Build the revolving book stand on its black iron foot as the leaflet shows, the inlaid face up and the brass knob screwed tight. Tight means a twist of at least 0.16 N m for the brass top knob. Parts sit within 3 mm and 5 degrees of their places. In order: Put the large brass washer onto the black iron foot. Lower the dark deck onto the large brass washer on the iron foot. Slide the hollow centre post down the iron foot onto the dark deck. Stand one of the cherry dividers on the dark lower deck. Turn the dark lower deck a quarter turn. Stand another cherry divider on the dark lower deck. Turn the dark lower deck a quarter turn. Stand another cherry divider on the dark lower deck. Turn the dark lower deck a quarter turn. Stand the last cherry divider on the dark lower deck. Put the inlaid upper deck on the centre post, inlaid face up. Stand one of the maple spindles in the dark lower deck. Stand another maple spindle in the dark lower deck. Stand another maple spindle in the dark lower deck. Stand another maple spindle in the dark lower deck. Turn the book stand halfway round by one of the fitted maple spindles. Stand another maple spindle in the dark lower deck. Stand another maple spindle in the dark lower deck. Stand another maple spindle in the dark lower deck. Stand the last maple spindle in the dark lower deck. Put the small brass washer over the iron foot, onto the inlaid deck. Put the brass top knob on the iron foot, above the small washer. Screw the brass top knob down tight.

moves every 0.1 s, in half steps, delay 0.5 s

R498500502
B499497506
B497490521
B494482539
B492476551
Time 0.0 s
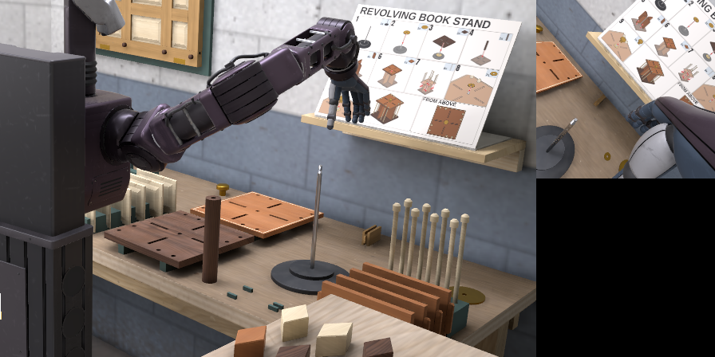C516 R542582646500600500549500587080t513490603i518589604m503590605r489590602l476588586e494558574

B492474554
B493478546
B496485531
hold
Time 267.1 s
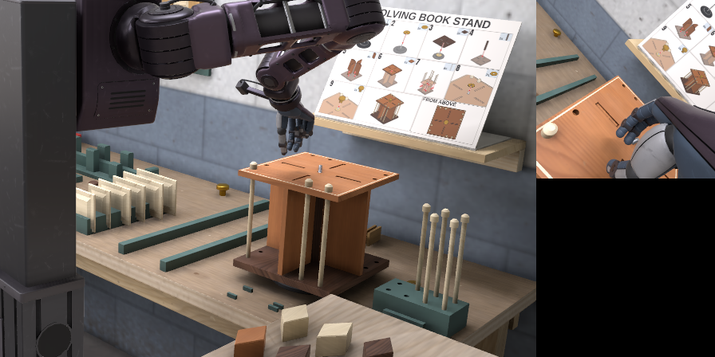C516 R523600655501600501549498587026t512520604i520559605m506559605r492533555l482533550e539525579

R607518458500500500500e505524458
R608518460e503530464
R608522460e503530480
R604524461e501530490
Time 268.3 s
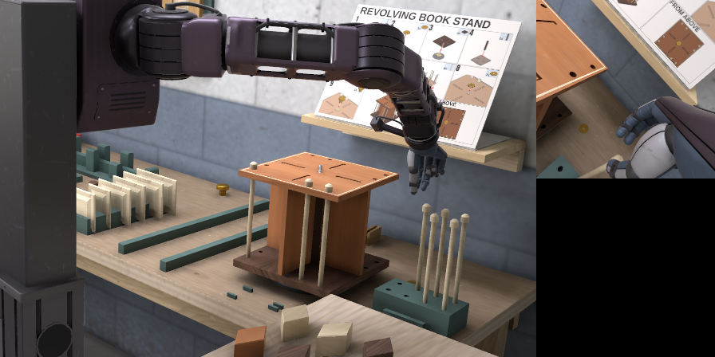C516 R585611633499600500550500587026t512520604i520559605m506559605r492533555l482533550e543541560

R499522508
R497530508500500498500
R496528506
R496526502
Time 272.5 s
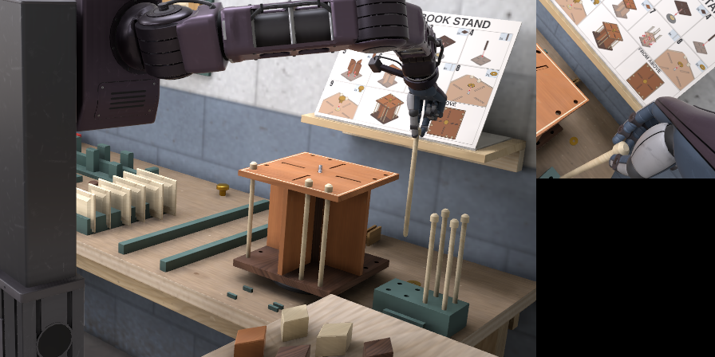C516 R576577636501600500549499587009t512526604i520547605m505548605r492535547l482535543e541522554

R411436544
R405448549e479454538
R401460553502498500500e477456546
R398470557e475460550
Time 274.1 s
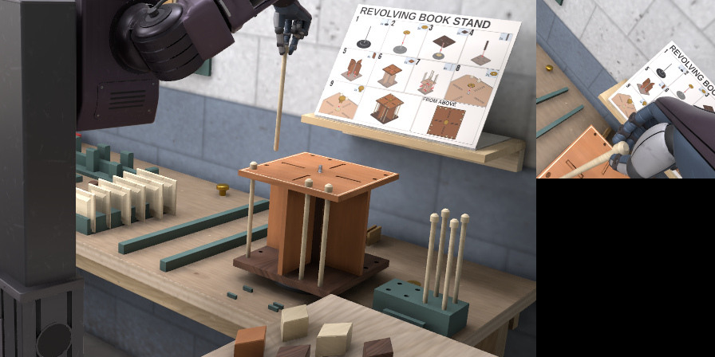C516 R509553673499600503549498587008t513527604i520548605m505548605r492536547l482535543e522495588

hold
hold
R504506502
R508512501
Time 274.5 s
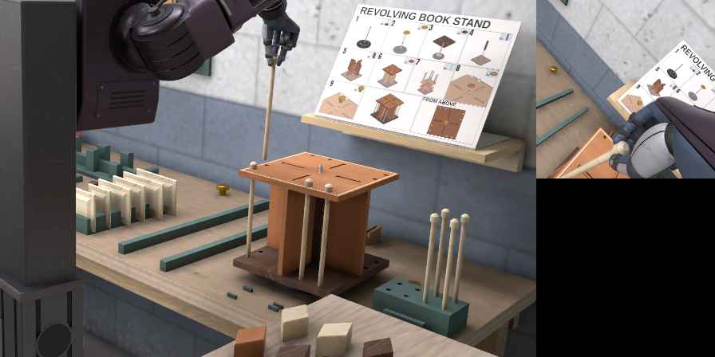C516 R507557674499600503549497587008t513527604i520548605m505548605r492536547l482535543e522497591

R506510502
R500504502
R496502502
R496506500
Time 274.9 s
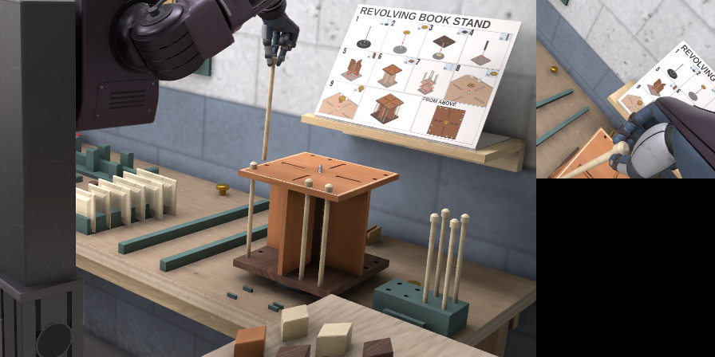C516 R507558674499600503549497587008t513527604i520548605m505548605r492536547l482535543e522497591

R496508500
R498508500
R496506500
hold
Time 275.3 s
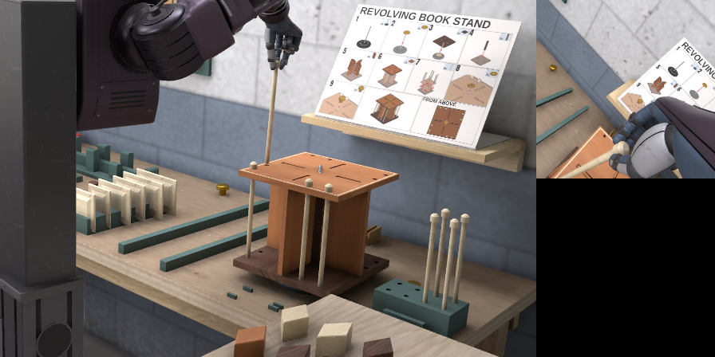C516 R508559674499600503549497587008t513527604i520548605m505548605r492536547l482535543e523498591

hold
hold
R494518500500500498500
R490540501500500496500
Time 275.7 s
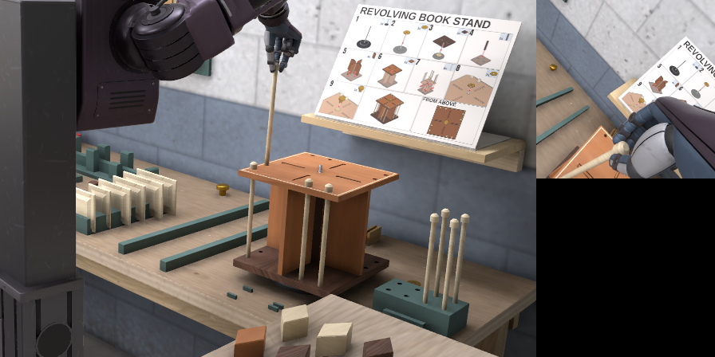C516 R508561674499600503549497587008t513527604i520548605m505548605r492536547l482535543e523499592

R488564501500500496500e500520522
R490576501500500496500
R492592499
R494600500e522576525
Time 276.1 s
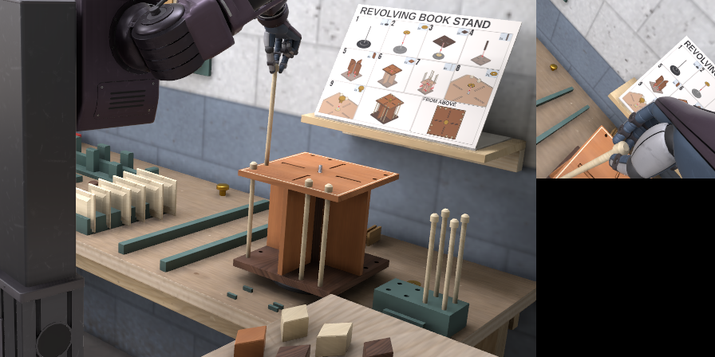C516 R508562674500600503549497587008t513527604i520548605m505548605r492536547l482535543e523500592

R496606500e524592524
R498604500e521600521
R498600500e517598515
R498594498e509586513
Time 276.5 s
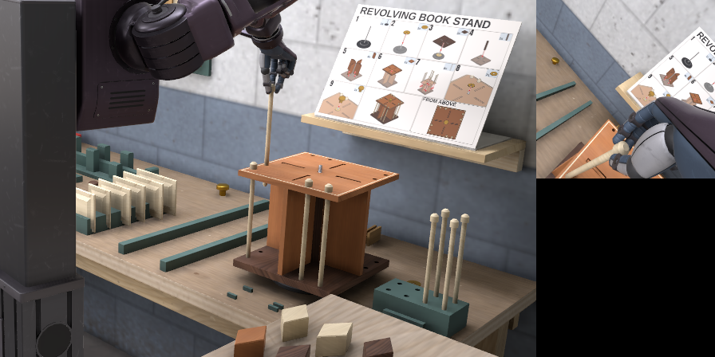C516 R507576674502600503549496587008t513527604i520548605m505548605r492536547l482535543e524506597

R498574498
R496556500e502552504
R496538500e506546496
R498526500t502509498i499496499m500495498e506538496
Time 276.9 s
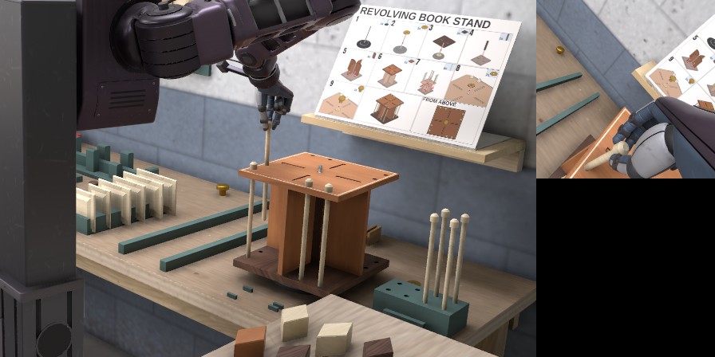C516 R507597674502600503549497587008t513527604i520548605m505548605r492536547l482535543e528524601

R498514498t501503499i500498499m500498499
Rt500499500i500501500m500501500
R496500500t499497500i500503500m500503500
Rt499495500i500505500m500505500
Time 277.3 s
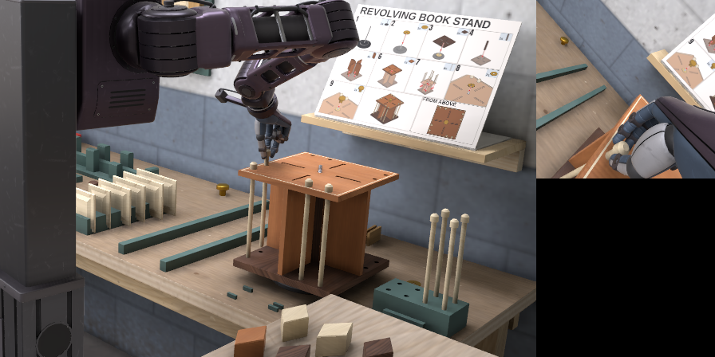C516 R506610674502600503549497587008t513527604i520548605m505548605r492536547l482535543e529536602

Rt500493500i500510500m500510500r500499503l500499503
Rt500496500i499507500m500508500
Rt500499500m500505500r500499506l501498505
Rm500501500r500499503l500500503
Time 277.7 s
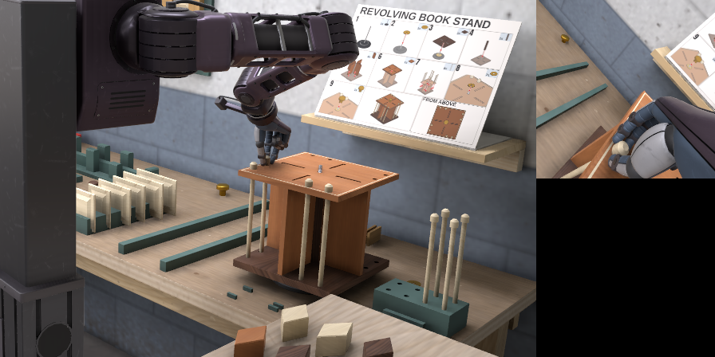C516 R507611674502600503549496587012t513525604i521549605m505550605r492536547l482535543e529538602

Rl500500503
Rr500500502l500500501
Rl500500501
Rr500500502l500500501
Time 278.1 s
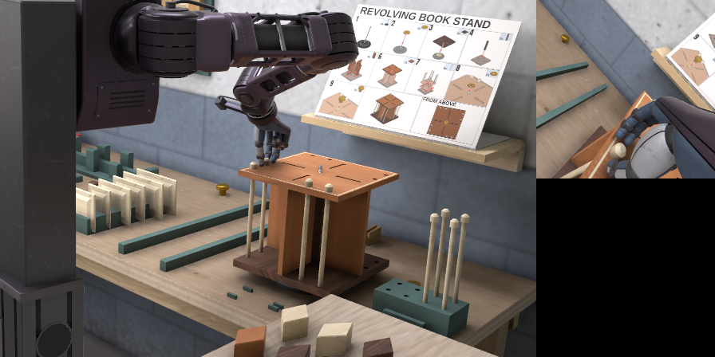C516 R506611674502600503549496587026t513520604i520558605m505559605r492535550l482534546e529538602

Rr500500502
hold
R498498500496500502500
R498498500494502502500t500504500i500495500m500495500l501499501
R498498500
R498498500498500500500t500504500i500495500m500494500
Rt500504500i500495500m500494500
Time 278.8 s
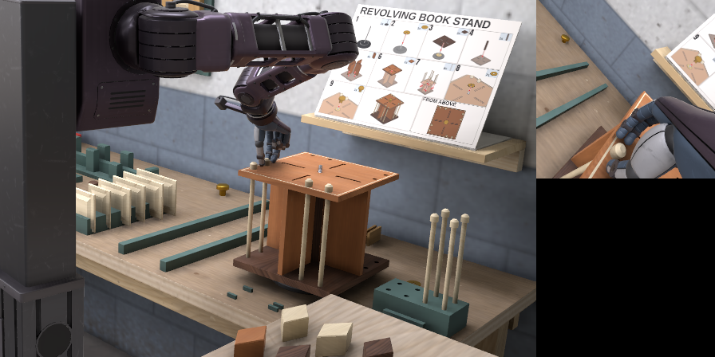C516 R506611674502600503549496587025t512520604i520558605m505559605r492534555l482534549e529538602

Ri500495500m500494500
Rt500504500i500495500m500494500
Rt500499500i500495500m500498500
Rt500503499i500498499m500498498
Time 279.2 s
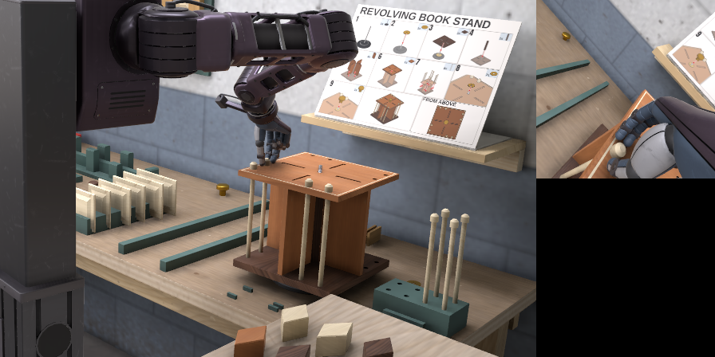C516 R506611674501600501549499587018t513523604i520554605m505554605r492534555l482533550e529538602

Rt501508497i499497498m500496497r500500498l500500498
Rt501512497i499497498m499495497
Rt501508498i499497499m499496499r500500497
Rl501500498
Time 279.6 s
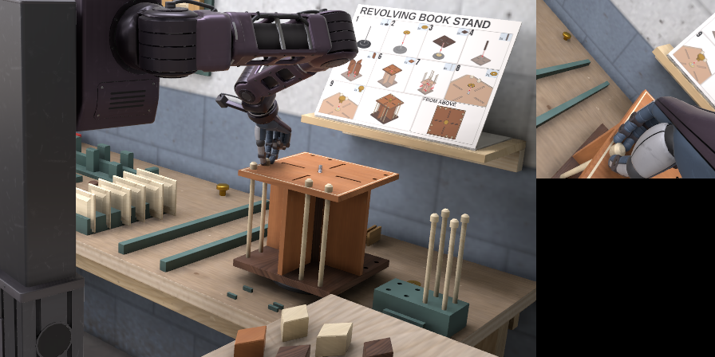C516 R507611674500600500549500587011t513526605i520549606m506549606r492534555l482533550e529537602

Rt500507498i499496499r500500498
Rt500508498m500496498r500500498l501500498
Rr500500498l500500498
Rr500500498
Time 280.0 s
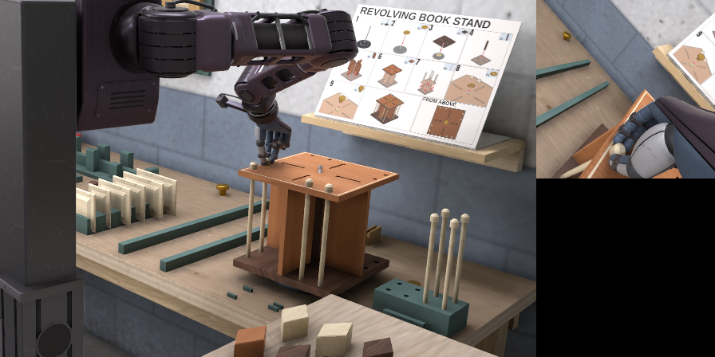C516 R507611674500600500549500587009t513527604i520549605m505548605r492534554l482533549e529538602

Rr500500498l500500498
R498500498t500509497i499495498r500500498
Rl500501498
Rm500495498r500501498
R498500500
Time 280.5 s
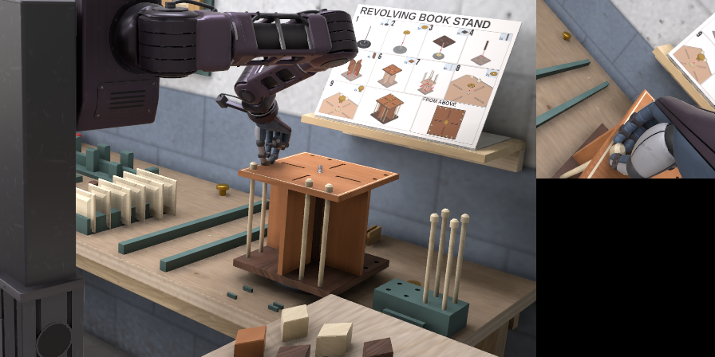C516 R507611674500600500549500587009t513527604i520549605m505548605r492534550l482533545e529538602

Rl500501499
hold
R498500496t500510497r499501500
R495500482
R494500466
R494500448t500510497i499494498r500501499
R498500436
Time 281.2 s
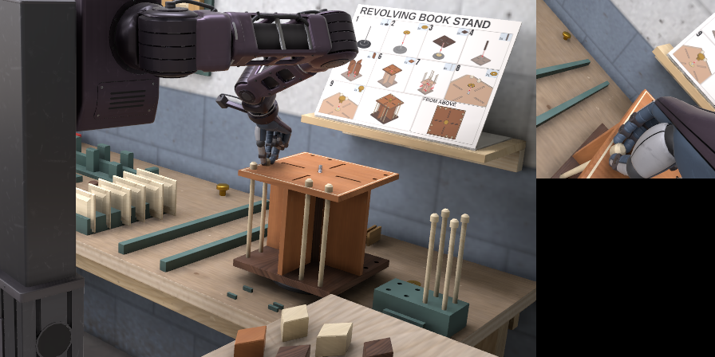C516 R507611674500600500549500587009t513527604i519548605m505548605r492535547l482534543e529538602

R507500425
R517500423e532492438
R527500424e531490432
R535500429e527492430
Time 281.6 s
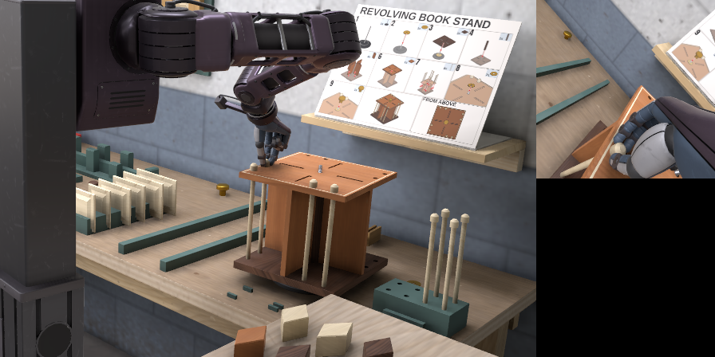C516 R506611669500600500549499587009t513527604i520549605m505548605r491536547l482535543e531538598

R546500435e525488426
R554500440
R563500450
R567500457
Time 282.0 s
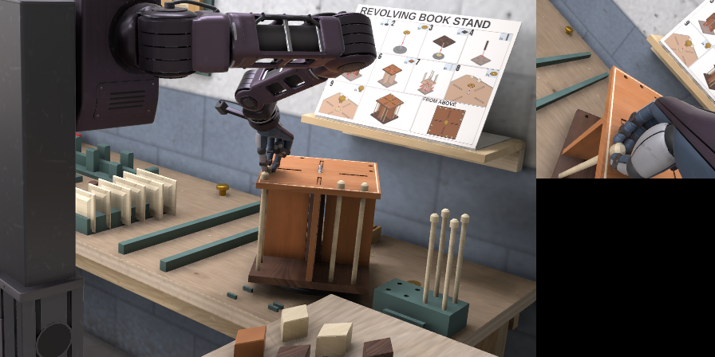C516 R509611654500600501549499587008t513527604i520549605m505548605r492536547l482535542e537537587

R572500469e509500431
R577500479e506504439
R580500490
R580500500
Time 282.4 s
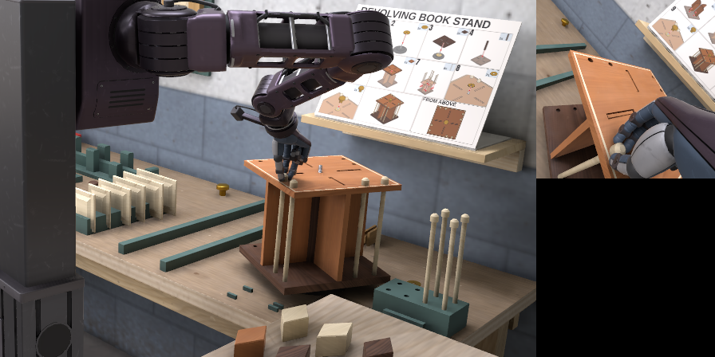C516 R519611642500600501549499587008t513527604i520549605m505548605r492536547l482535542e542535572

R581500510e501498486
R578500521e500506500
R572500533e499502518
R569500541
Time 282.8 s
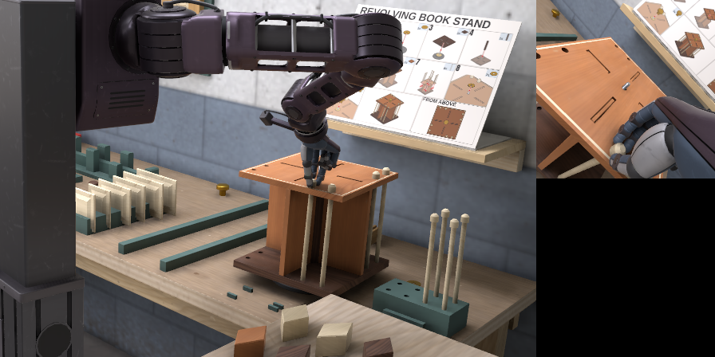C516 R534611637500600500549500587008t512527604i520548605m505548605r492536547l482535542e543535561

R562498552e497508544
R556500558
R542500557
R532500554
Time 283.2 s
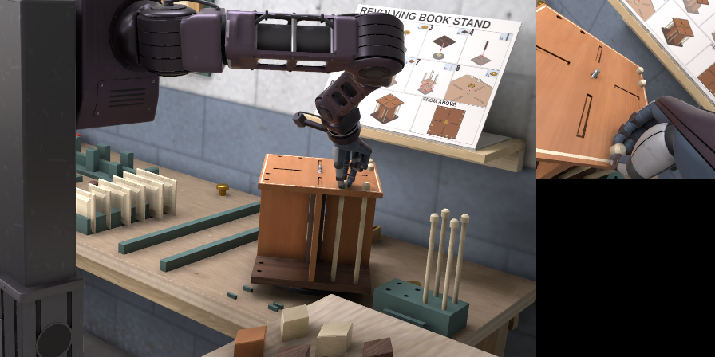C516 R549611640500600500549500587008t512527604i520548605m505548605r492536547l482535542e543535561

R521500545
R512500535t501508498i499497499m500497499
R506500522t500503500i500499500m500499500
Rt500499500i500501500m500501500
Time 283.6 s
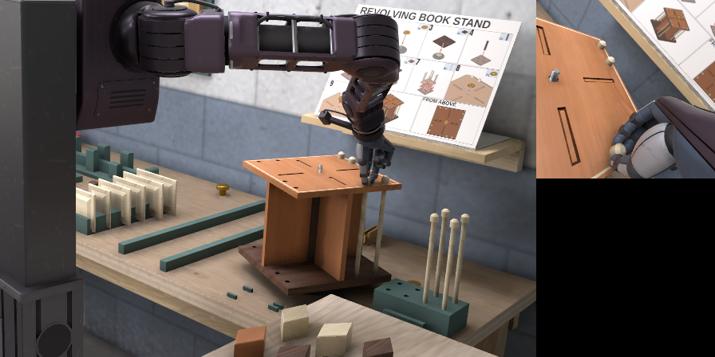C516 R560611650500600500549500587008t512527604i520548605m505548605r492536547l482535542e542536571

Rt500497500i500503500m500503500
Rt500496500i500506500m500506500
Rt501493500i500509500m500510500r500499503l500499501
Rl500499504
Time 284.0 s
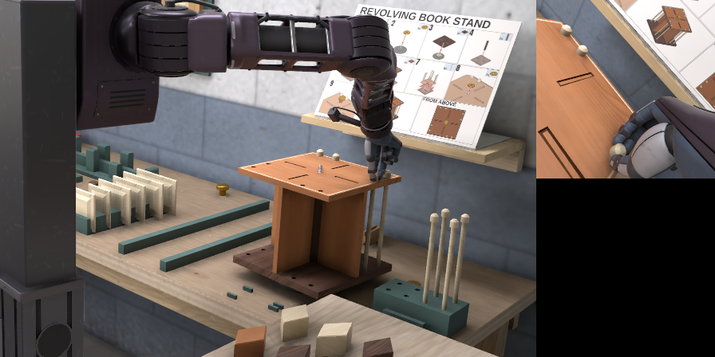C516 R564611657500600500549500587009t511526604i519548605m505548605r492536547l482535542e540537578

Rt501498500r500498506
Rt501501500i500502500r500499503l501499505
hold
R498498500r500500502l500500503
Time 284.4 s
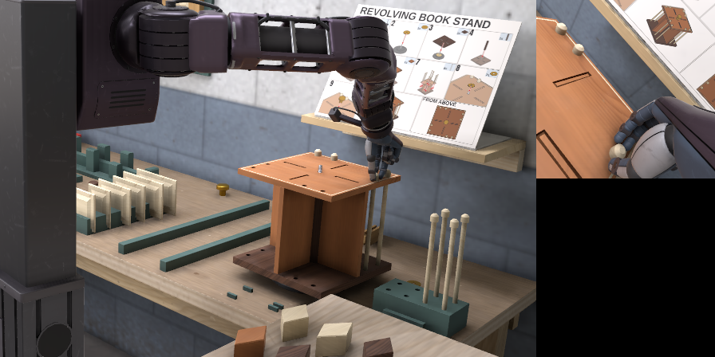C516 R564612658500600500549500587020t511521604i520554605m505554605r492536547l482534543e540538578

hold
hold
R498478500r500500502
R498458498
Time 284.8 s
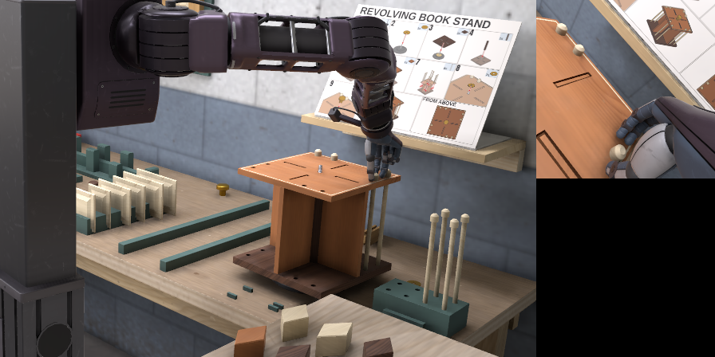C516 R564611658500600500549499587026t513519604i520558605m505559605r492534552l482533548e540538578

R505444486
R514448469
R532474444e508480447
R545502425
R552524414
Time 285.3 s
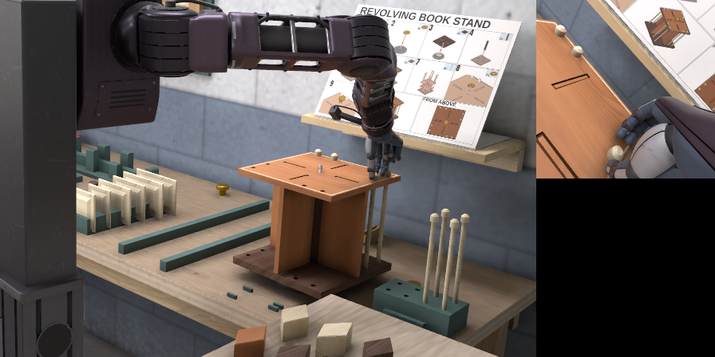C516 R564608658500600500549499587026t513520604i520558605m505559605r492534555l482533550e540536577

R552530412
R550530412
R550526412
R548522412
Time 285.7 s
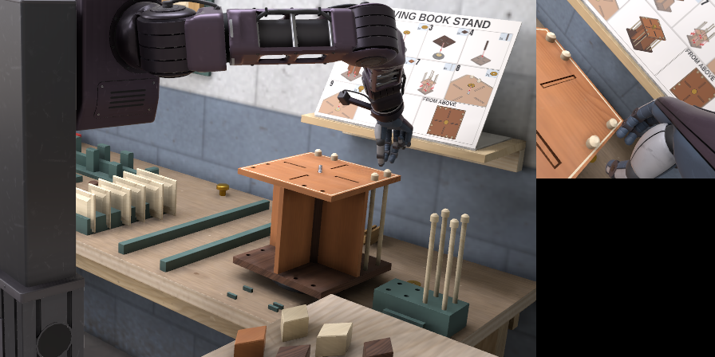C516 R570602648501600501549499587026t513520604i520558605m505559605r492534555l482533550e542532568

R544520417e496518448
R534516436
R523512454
R510506475498500500500
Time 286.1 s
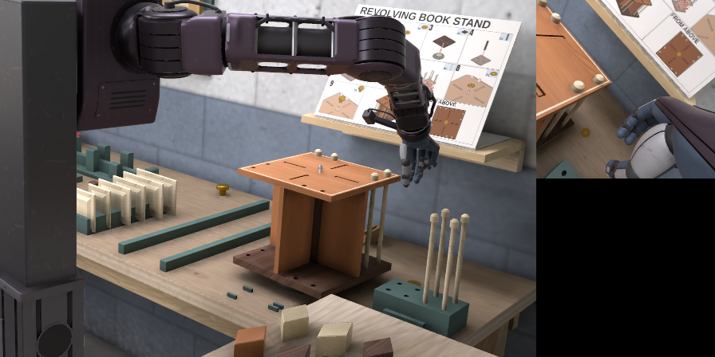C516 R580608631500600501549499587026t513520604i520558605m505559605r492534555l482533550e543537555

hold
hold
R496498502500500500500
hold
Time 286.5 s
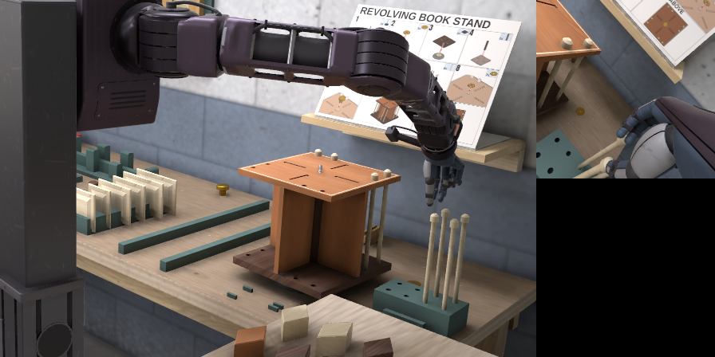C516 R588612617500600501549499587026t513520604i520558605m505559605r492534555l482533550e542540547

hold
R494510504
R493522509
R495530508
R496528504500500500500
R496526502
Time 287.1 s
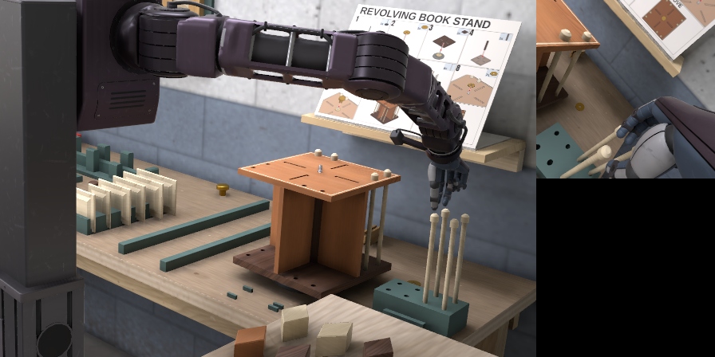C516 R589612616500600500549500587026t513520604i520558605m505559605r492534555l482533550e542541547

R496522500
R496514500
hold
hold
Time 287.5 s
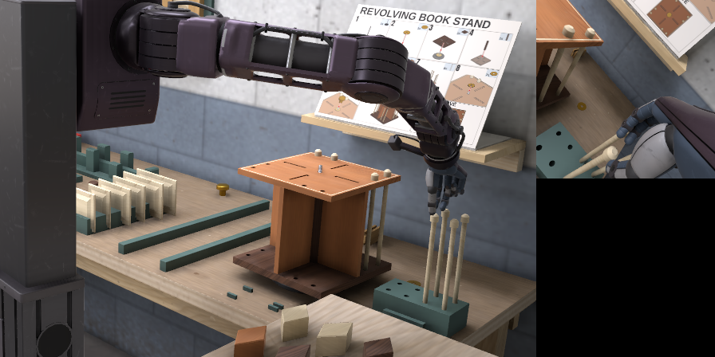C516 R588616617500600500549500587026t513520604i520558605m505559605r492534555l482533550e542543549

Rt500505500i500496500m501496500
hold
Rt500505500i500496500m500495500
Rt500504500i500496500m500495500
